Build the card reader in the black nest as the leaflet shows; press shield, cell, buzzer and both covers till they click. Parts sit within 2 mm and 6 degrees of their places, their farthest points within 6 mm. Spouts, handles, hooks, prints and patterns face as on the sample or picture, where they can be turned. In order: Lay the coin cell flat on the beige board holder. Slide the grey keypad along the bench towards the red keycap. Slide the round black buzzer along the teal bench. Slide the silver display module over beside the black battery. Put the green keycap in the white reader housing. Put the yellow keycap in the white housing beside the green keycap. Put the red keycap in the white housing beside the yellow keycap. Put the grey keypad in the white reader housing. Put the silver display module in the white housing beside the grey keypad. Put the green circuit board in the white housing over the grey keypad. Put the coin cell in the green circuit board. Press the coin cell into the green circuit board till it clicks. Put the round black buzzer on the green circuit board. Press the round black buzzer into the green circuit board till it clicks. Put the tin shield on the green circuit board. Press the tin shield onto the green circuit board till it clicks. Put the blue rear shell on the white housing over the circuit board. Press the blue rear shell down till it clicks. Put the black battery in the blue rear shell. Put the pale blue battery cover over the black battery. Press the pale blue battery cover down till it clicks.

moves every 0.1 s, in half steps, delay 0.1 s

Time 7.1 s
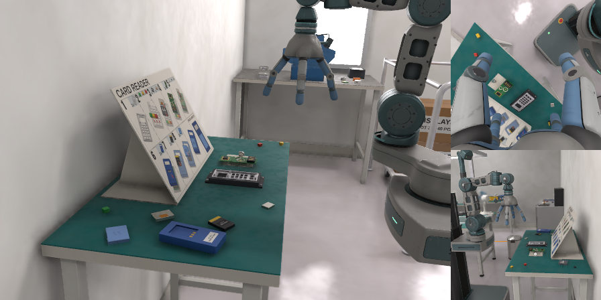C519 R553550529500600500482500402160t500407658i593500658m500593658r407500658e622491506

hold
R500494500
R500482500e500482500
R500466500e500464500
R500452500e500454500
R500446500e500456500
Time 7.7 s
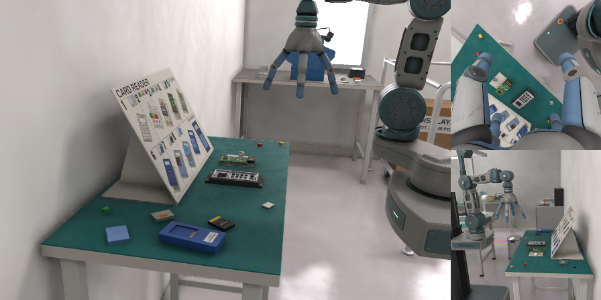C519 R553543529500600500482500402160t500407658i593500658m500593658r407500658e622485506

R500450500e500458500
R500458500e500458500
R500460500e500458500
R500466500e500458500
R500478500e502464499
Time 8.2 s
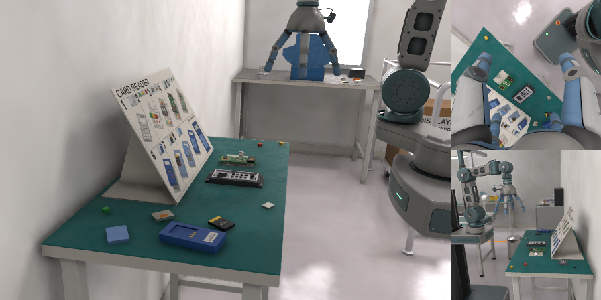C519 R553532529500600500482500402160t500407658i593500658m500593658r407500658e622475506

hold
hold
hold
hold
hold
B502500496
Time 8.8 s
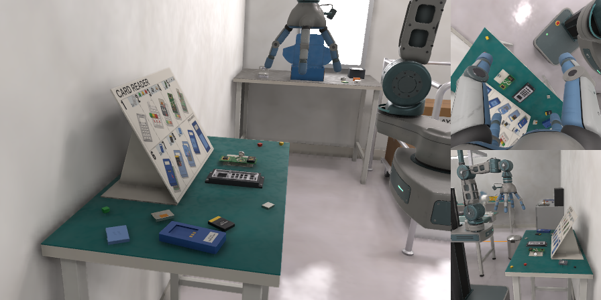C519 R553530529500600500482500402160t500407658i593500658m500593658r407500658e622471506

B509500484
B518499467
B526499451
B532498441
R501500502 B536498435
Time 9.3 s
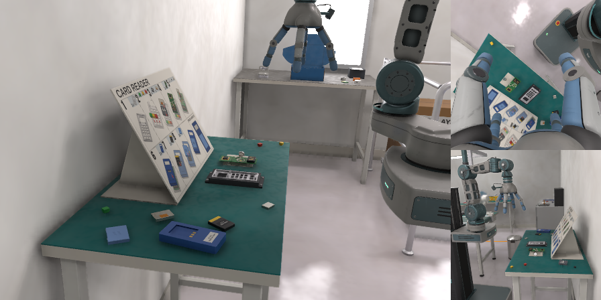C519 R552530538500600500473500404160t500407658i593500658m500593658r407500658e619471510

B537498433
B536498437
B532498443
B525499455
B517499470
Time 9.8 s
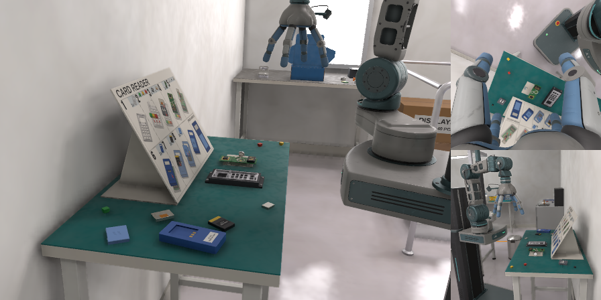C519 R554530565500600500451500413160t500407658i593500658m500593658r407500658e611471521

B508500487
R500498497
R500498497
hold
hold
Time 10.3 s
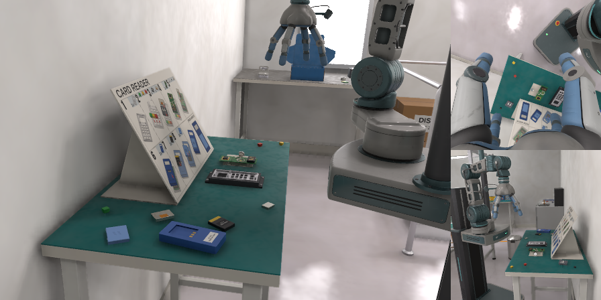C519 R556530570500600500446500416160t500407658i593500658m500593658r407500658e610471524

hold
hold
Rt500506499i501500498m500501498r499500498
Rt500521504i486500504m500486504r514500504
Rt500536507i480500506m500480506r520500506
Rt500535504i480500506m500480506r520500506
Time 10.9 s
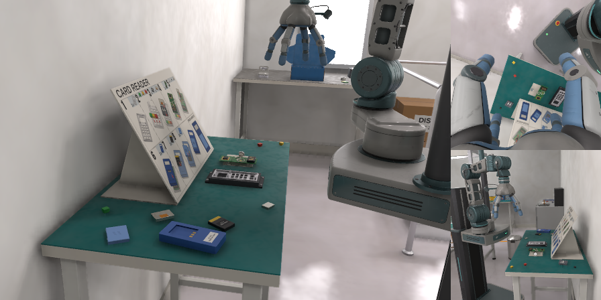C519 R555530570500600500446500416158t500414658i592500657m500592657r408500657e610471524

Rt500535500i480500504m500480504r520500504
Rt500535495i480500503m500480503r520500503
Rt500528495i480500502m500480502r520500502
Rt500517496i480500500m500480500r520500500
Ri481500499m500480499r520500499
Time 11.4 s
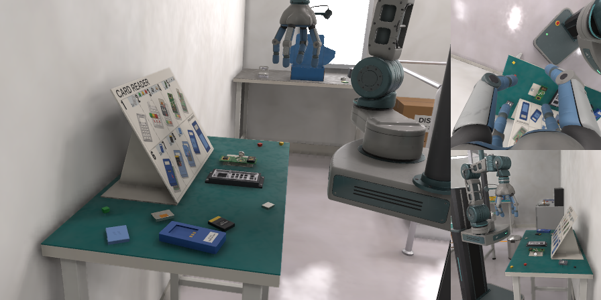C519 R555530570500600500446500416066t500472659i558500665m500558665r442500665e610471524

Ri485500498m500480498r520500498
Ri488500498m500482497r520500497
Ri491500498m500486497r519500496
R498502499i492500497m500490497r519500495
R493514496i493500497m500492497r519500494
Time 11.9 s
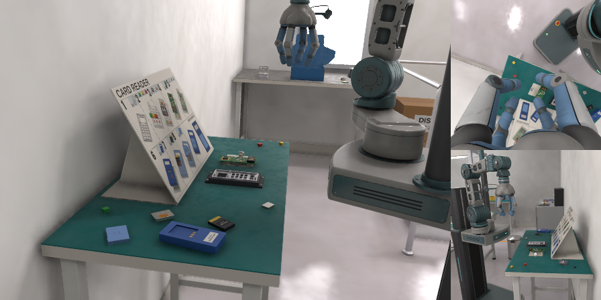C519 R555530571500600500446500416039t500476658i539500663m500534662r468500662e610471524

R480530493498502499500i494500497m500494497r518500493
R464556487495518493500i494500497m500495497r518500492
R449578483490538487500r517500491
R442590482483556483500i497500498r516500490
R442592482477570481500r516500489
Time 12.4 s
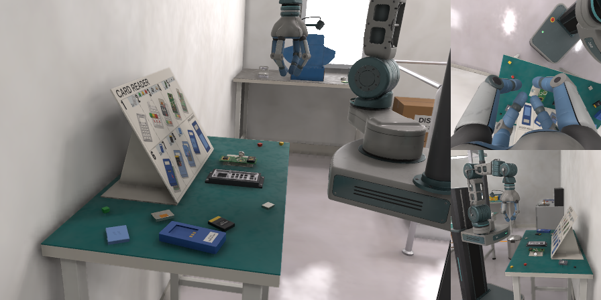C519 R547544567506600494431500427030t500476658i530500658m500525658r496500651e597471530

R445592482470578483500r515500488
R445592482469578487500r514500487
R446590483467578493500r513500487
R447590481466580497500r510500488
R449592483465580501500r507500490
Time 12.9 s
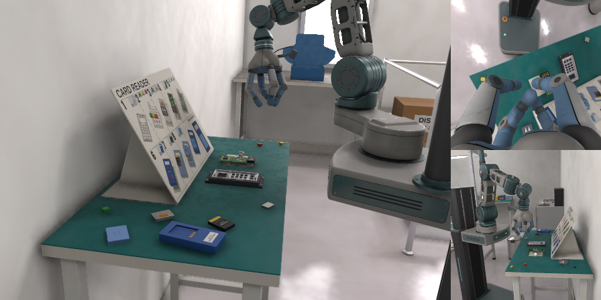C519 R533566562507594465402500482029t500476658i529500658m500524658r515500636e577475543

R449592483466574506500r504500492
R453584484478554507500r502500493
R462572486489532507500r502500494
R475554492496514505500r502500494
R488536498r501500493
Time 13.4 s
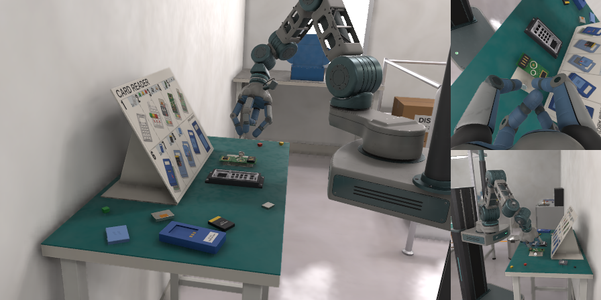C519 R520588556480582447407501536029t500476658i529500657m500524658r523500623e567485559

R496516502r501500494
Rr501500494
R500500500r501500494
Rr500500494
Rr500500494
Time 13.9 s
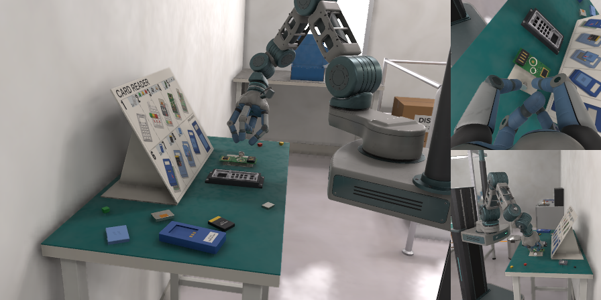C519 R518593556478582447407500538029t500476658i529500657m500524658r525500614e565487561

Rr500500494
Rr500500494
Rr500500494
Ri492500501r499500494
Ri486500496r499500494
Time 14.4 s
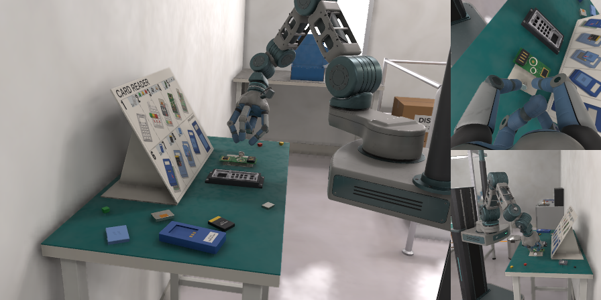C519 R518593556478582447407500538029t500476658i529500657m500524658r525500605e565487561

Ri482500493r499500495
Ri483500492
Ri483500491
Ri484500490r500500499
Ri485500490
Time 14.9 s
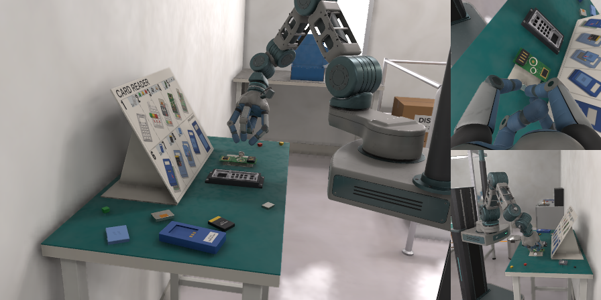C519 R518593556478582447407500538029t500476658i505500649m500524658r524500599e565487561

Ri487500491
Ri490500493
hold
hold
R497510495
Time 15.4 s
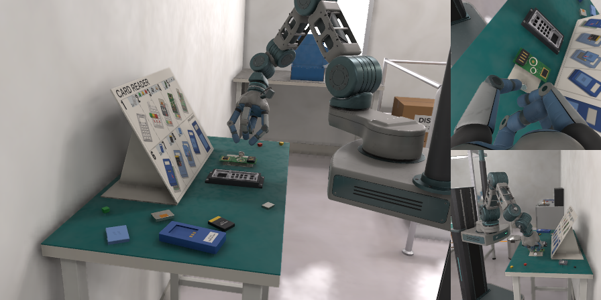C519 R518593556478582447407500538029t500476658i491500639m500524658r523500598e565487561

R493520489
R492532485500498497500
R492536485
R495530490500498500500
R500520494
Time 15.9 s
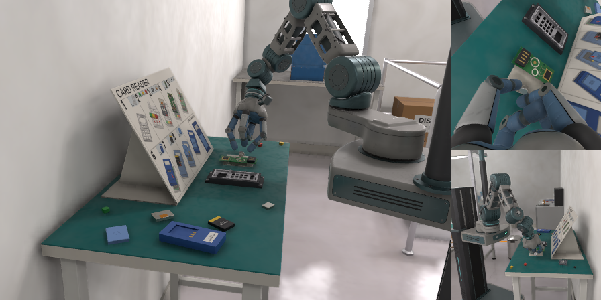C519 R517599553479582447407501537029t500476658i490500639m500524658r523500598e561490562

hold
hold
hold
R500500500t500503501m500498500
hold
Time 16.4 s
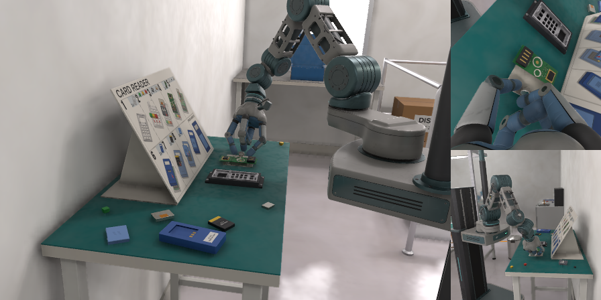C519 R517602553479582446407500536029t500476658i490500639m500524658r523500598e560491563

Rt500504500m500498500
Rt500505499m500498500
Rt500505499m500498500
Rt500503499m500498500
Rm500498500
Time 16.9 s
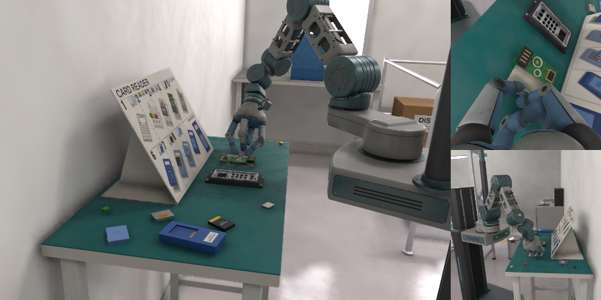C519 R517602553479582446407500536019t500483657i490500639m500521658r523500598e560491563

Rt500499500m500497500
hold
hold
hold
hold
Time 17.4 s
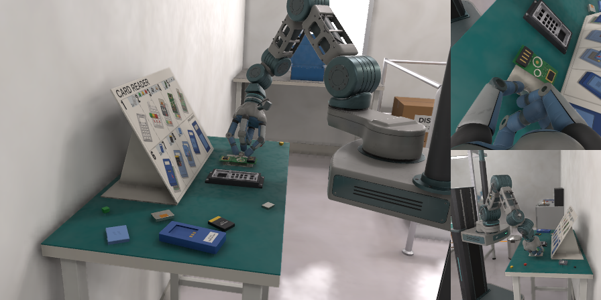C519 R517602553479582446407500536018t500482657i490500639m500519658r523500598e560491563

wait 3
Rt500502500m500497500
hold
Rt500503500
Rt500504500m500496499
Rt500505499m500495498
Rt500505498
Rt500505497
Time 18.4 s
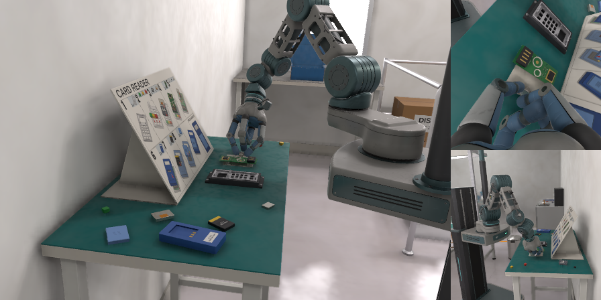C519 R517602553479582446407500536015t500484659i490500639m500518659r523500598e560491563

Rt500504498
Rt500502498
hold
hold
R498498499504500498500
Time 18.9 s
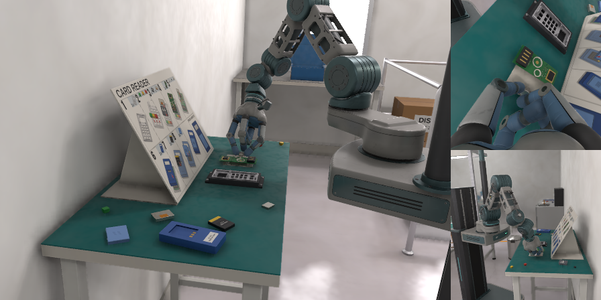C519 R517602553479582446407500536015t500484657i490500639m500518659r523500598e560491563

R498496499508500497500
R498492496515500495500
R498490496521500491500t500500501m500497499
R498490493528500489500m500496498
R497492492533500486500t500501501
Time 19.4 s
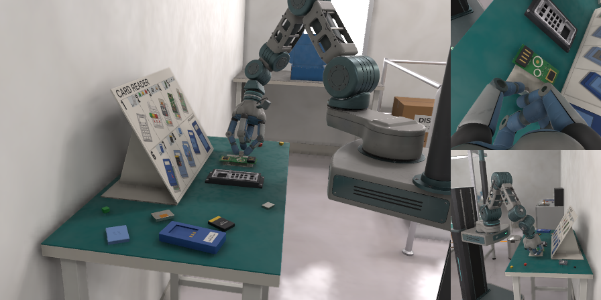C519 R516601552483588455407500537015t500484657i490500639m500518659r523500598e560486557

R496494489536500486500t500503500m500495498
R495494490537498484500t500505498m500495498
R497496492537498484500t500505497
R497498492537500484500
R498500490539500486500
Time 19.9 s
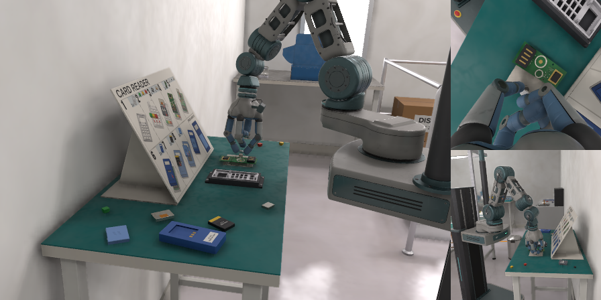C519 R516599551494599485407500536014t500484658i490500639m500517658r523500598e556478538

R496502489539500486500
R496504489537500484500
R495504490537500484500
R497504492536500486500
R497504492532500488500
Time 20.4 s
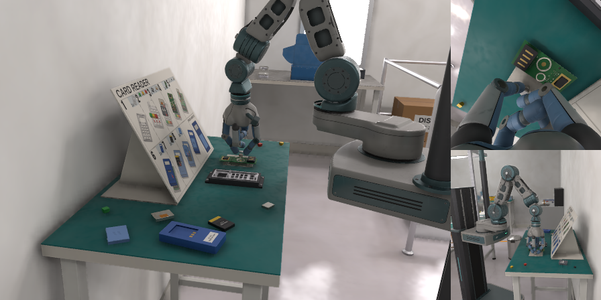C519 R515600550507598518407500536014t500484658i490500639m500517658r523500598e548477522

R498506493525500490500
R498506496519500493500
R500506497512500495500
hold
R500504500
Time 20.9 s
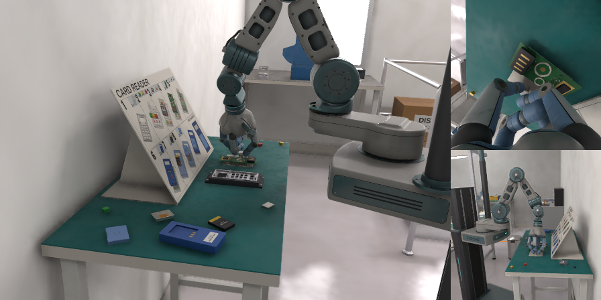C519 R515601549515591538407500536014t500484658i490500639m500517658r523500598e537480512

hold
hold
hold
hold
Rt500497500m500502500
hold
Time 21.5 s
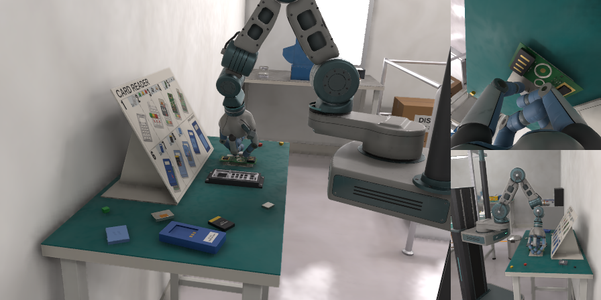C519 R515602549515591538407501536014t500484658i490500639m500517658r523500598e537480512

Rm500502500
Rt500497500m500502500
Rm500502500
Rt500497500m500502500
Rt500497499m500502500
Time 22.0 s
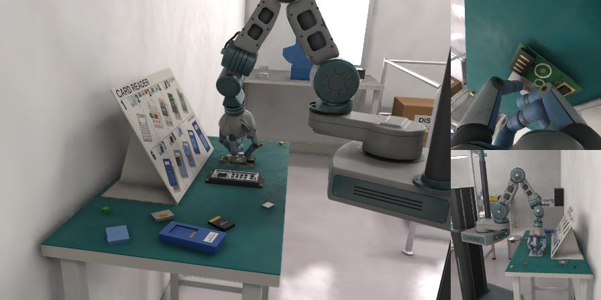C519 R515602549515591538407501536022t500480658i490500639m500520658r523500598e537480512

Rt500497500m500502500
Rt500496500m500502500
Rm500502500
Rt500497500m500502500
Rm500502500
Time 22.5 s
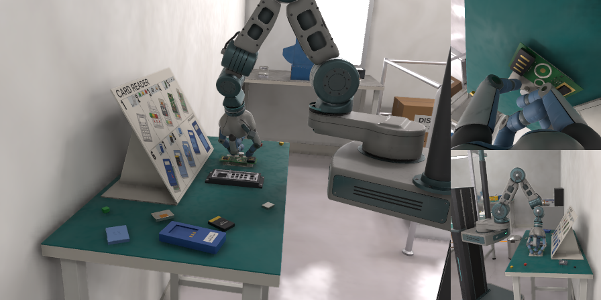C519 R515602549515591538407501536030t500474657i490500639m500523658r523500598e537480512

R500498500m500503499
R497482503
R495466512
R485460540492500503500
R470464569484500507500
R455470596472500511500
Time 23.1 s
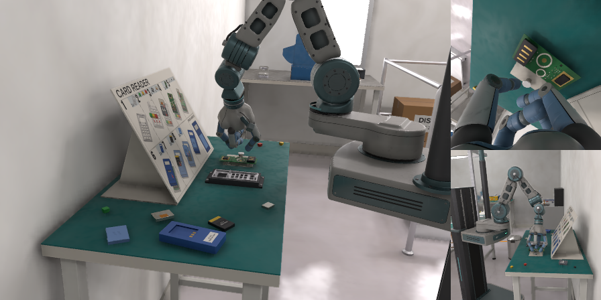C519 R513596552514592537407500536033t500473657i490500639m500526657r523500598e542478514

R444476605466498513500
R437480601464498514500
R435484592467498514500
R433486582470498514500
R432488574473498514500
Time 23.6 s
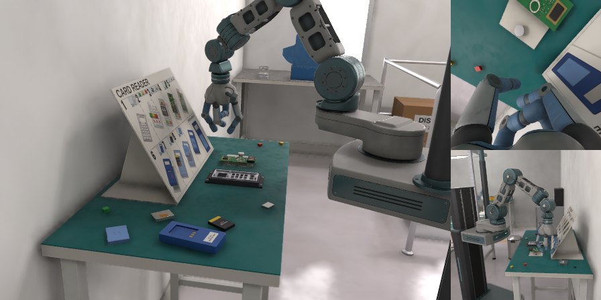C519 R498589576504599509406501535034t500473657i490500639m500526657r523500598e544483537

R434494568478498510500
R442500559485500508500
R458508540492500503500
R476514522
R489512507
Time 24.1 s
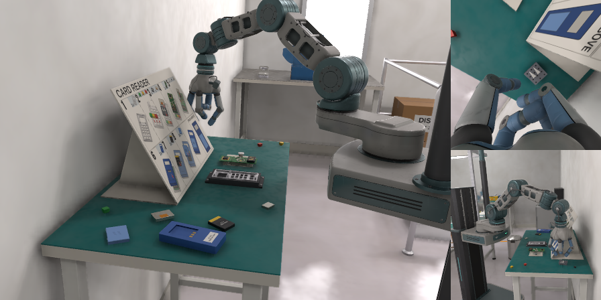C519 R483588593498600492406501534034t500473657i490500639m500526657r523500598e537500554

hold
hold
R500500500
hold
hold
Rt500488500m500510500
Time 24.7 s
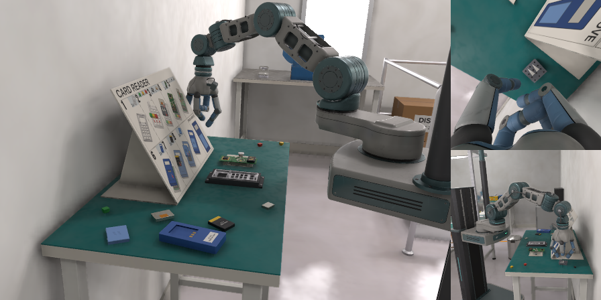C519 R482590594497600492406500534034t500473657i490500639m500526657r523500598e536502555

hold
Rm500510500
Rt500496500m500507500
hold
hold
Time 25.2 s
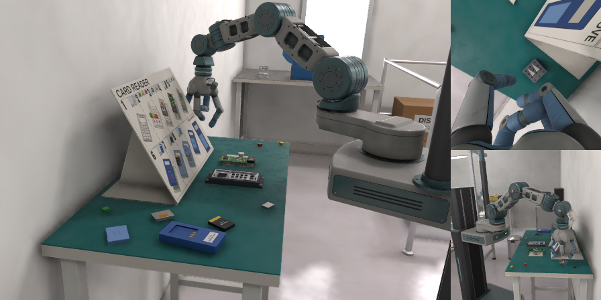C519 R482590594497600492406500534057t500461657i490500639m500537658r523500598e536502555

hold
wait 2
R498506490
R497516482
R492530472502500501500
R492540469
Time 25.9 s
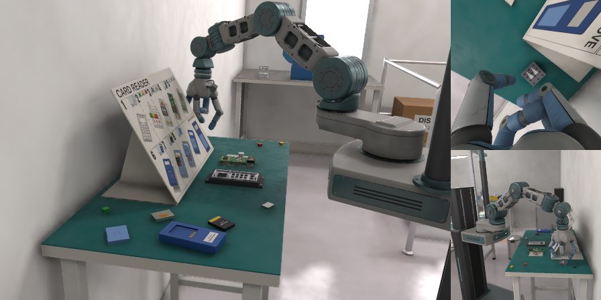C519 R481592591497600492406500534059t500461658i490500639m500539658r523500598e535502554

R494546479
R499544492
R500534500
R500520500
R500508500
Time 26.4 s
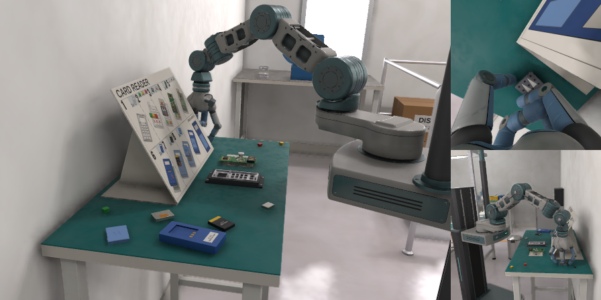C519 R480603587497600492406500534059t500461658i490500639m500539658r523500598e533504553

hold
hold
R500502500
Rt500499500
R500504500
Rm500499500
Rt500499501
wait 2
R500502500
R500500500t500498501
Rm500501500
Rt500498500m500501500
hold
Rt500498499
Rt500499499
Rt500506500m500498501
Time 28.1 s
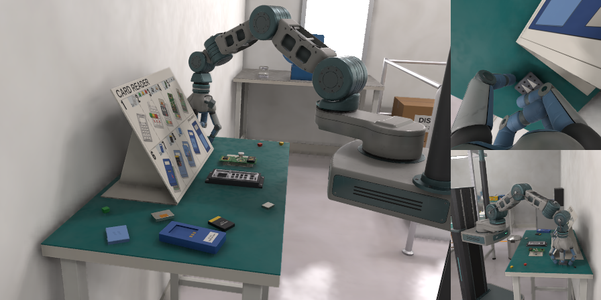C519 R480603587497600492406500534060t500460657i490500639m500539658r523500598e532504553

Rt500504501
hold
Rt500505500m500498501
Rt500506500m500497500
hold
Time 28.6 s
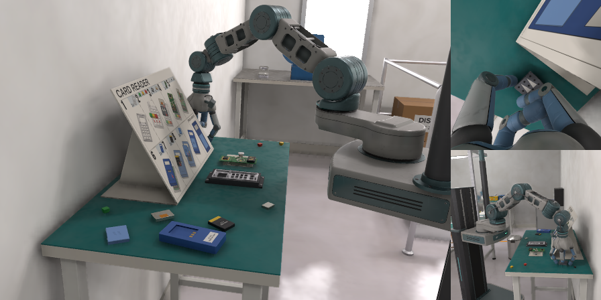C519 R480603587496600492406499534053t500466658i490500639m500538659r523500598e533504553

Rt500504500
Rt500501500
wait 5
Rm500495499
hold
Rm500495499
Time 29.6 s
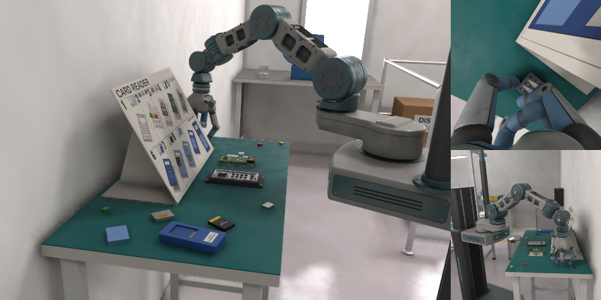C519 R480603587496600492406499534048t500470658i490500639m500537659r523500598e533504553

Rt500499499m500496499
Rm500496499
hold
Rm500496499
hold
Rt500501501m500496499
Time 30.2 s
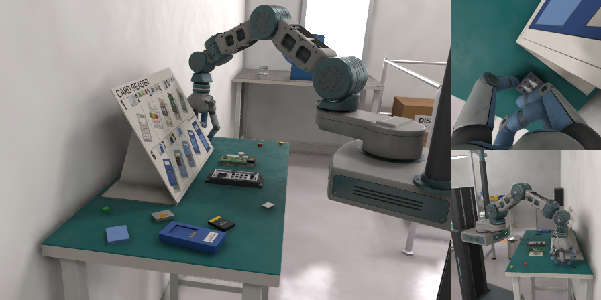C519 R480603587497600492406499534046t500469657i490500639m500534658r523500598e533504553

Rt500502501m500496499
Rm500496499
Rt500503500m500496499
hold
R507502498t500503499
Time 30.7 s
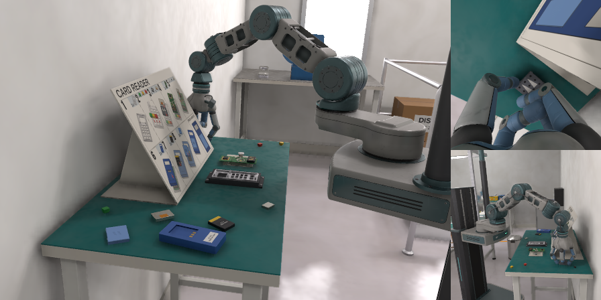C519 R480603587497600492406500534044t500469658i490500639m500532658r523500598e533504553

R515502497t500502498m500495499
R531500495t500500499
R541500493t500498499
R543500492
R543500492
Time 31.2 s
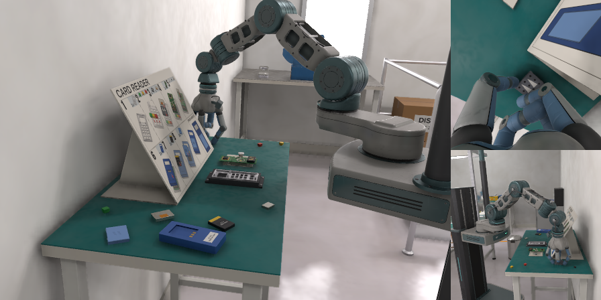C519 R487603586497600492406499534044t500468657i490500639m500531658r523500598e536500553

R546500492t500502500
R547500491t500504500
R549500492m500496499
R549500492t500504500
R545500494t500504500m500495498
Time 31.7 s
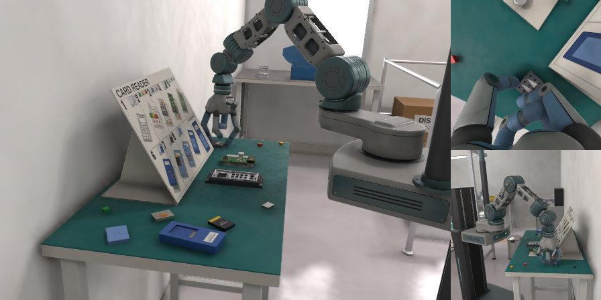C519 R500603584496600492406499534043t500469658i490500639m500532658r523500598e544492552

R539500494
R528502495t500504499
R517502496
R508502497
hold
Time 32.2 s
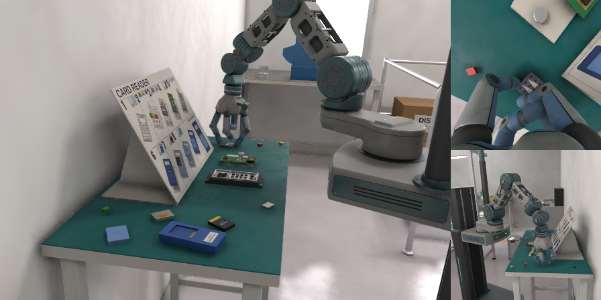C519 R507603582497600492406499534043t500471658i490500639m500533658r523500598e548489552

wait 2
Rt500497499m500503500
Rm500502500
Rt500497499
R499500502t500496499m500503500
Rt500494501
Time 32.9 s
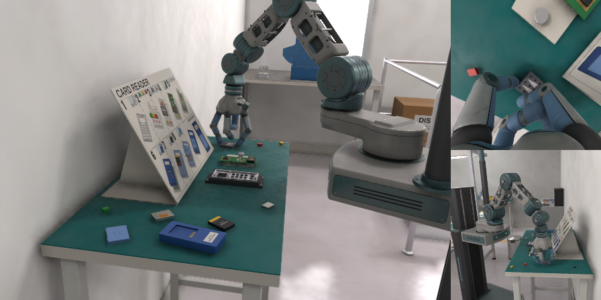C519 R507603582497600492406499534047t500468657i490500639m500534658r523500598e548489552

Rt500493501m500504500
Rm500504501
Rm500505501
Rm500502501
hold
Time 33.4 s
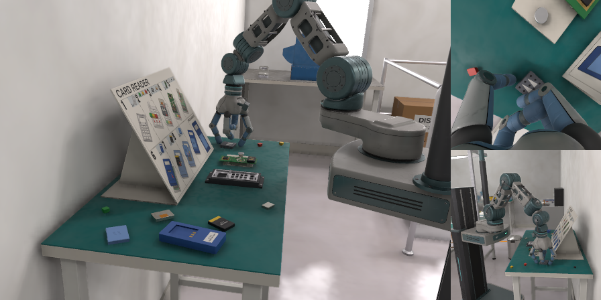C519 R507603583497600492406500534058t500461658i490500639m500538658r523500598e548489552

hold
R500488500m500500501
R500474500
R502456501m500500499
R502448504
R503456505
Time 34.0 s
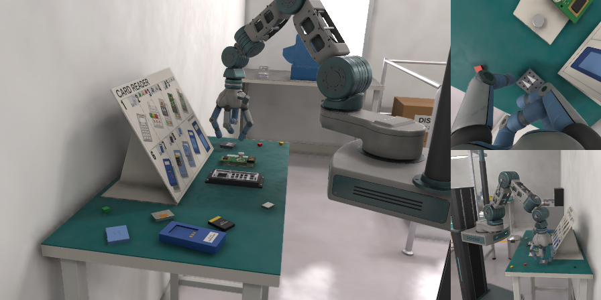C519 R507596583497600492406499534058t500461658i490500639m500538659r523500598e550487550

R502472504
hold
hold
R500500500
hold
hold
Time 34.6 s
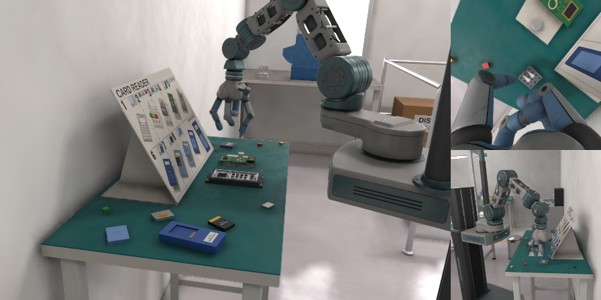C519 R507591583497600492406500534059t500461658i490500639m500538658r523500598e552484548

hold
R493490502
R482480506501498498500
R451478514504488498500
R417486524510476498500
R392494531514466496500t500501500
